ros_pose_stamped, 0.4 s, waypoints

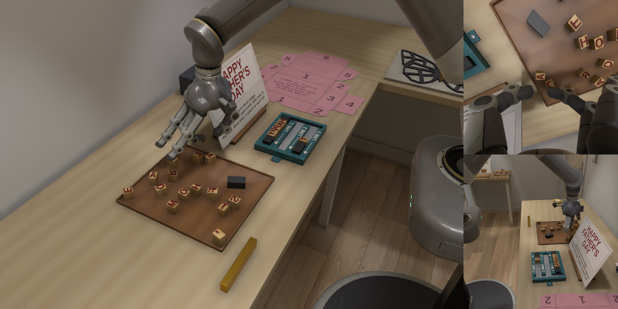R 646 -39 85, 1 3 -100, 59 81 3, 23, tips 0 -25 158, 30 123 159, 0 22 160, -30 122 159. Camera 294 713 697, 28 -73 -63, -93 -36 0
pose: {position: {x: 0.6455, y: -0.0390, z: 0.0851}, orientation: {x: 0.308, y: 0.951, z: 0.015, w: 0.002}}
gripper: {position: 0.0233}
thumb: {thumb_x: 0.0000, thumb_y: -0.0246, thumb_z: 0.1578}
index: {index_x: 0.0303, index_y: 0.1227, index_z: 0.1588}
middle: {middle_x: 0.0000, middle_y: 0.0220, middle_z: 0.1603}
ring: {ring_x: -0.0303, ring_y: 0.1224, ring_z: 0.1591}

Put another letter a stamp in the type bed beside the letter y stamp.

pose: {position: {x: 0.6413, y: -0.0335, z: 0.0324}, orientation: {x: 0.306, y: 0.952, z: 0.031, w: 0.009}}
thumb: {thumb_x: 0.0000, thumb_y: -0.0247, thumb_z: 0.1579}
index: {index_x: 0.0303, index_y: 0.1245, index_z: 0.1572}
middle: {middle_x: 0.0000, middle_y: 0.0221, middle_z: 0.1602}
ring: {ring_x: -0.0303, ring_y: 0.1247, ring_z: 0.1569}
